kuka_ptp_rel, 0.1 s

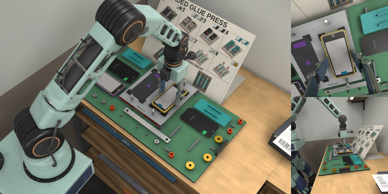R joints 24 41 15 99 -15 41 7, 530 -114 61, 0 0 -100, -16 -99 0, 67. Torso joints 411. Base. Camera -250 -516 1137, 52 34 -78, 56 -83 1

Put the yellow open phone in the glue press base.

PTP_REL {A1 -0.01, A2 -0.01, A3 0.02, A4 -0.06, A5 -0.04, A6 0.12, A7 -0.12}
GRIP(59.1)
